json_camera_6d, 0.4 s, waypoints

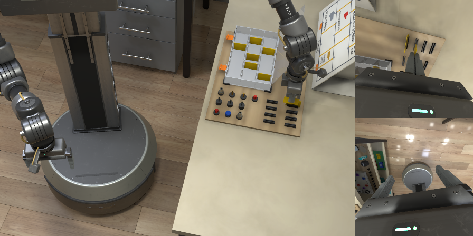R -382 146 1600, -1 57 82, -100 6 -5, 110. L 401 -69 1837, 5 58 82, -22 80 -55, 1. Base. Camera 1554, 1 -57 -82
{"right": {"position": [-0.382, 0.146, 1.600], "rotation": [0.081, 0.819, -0.569, -0.997, 0.063, -0.051], "gripper": 0.110}, "left": {"position": [0.401, -0.069, 1.837], "rotation": [0.974, 0.153, -0.169, -0.222, 0.803, -0.554], "gripper": 0.001}, "base": [0.000, 0.000, 0.000]}

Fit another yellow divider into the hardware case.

{"right": {"position": [-0.382, 0.146, 1.600], "rotation": [0.081, 0.818, -0.569, -0.997, 0.063, -0.050], "gripper": 0.110}, "left": {"position": [0.285, -0.158, 1.881], "rotation": [0.974, 0.156, -0.166, -0.223, 0.801, -0.556], "gripper": 0.000}, "base": [0.000, 0.000, 0.000]}
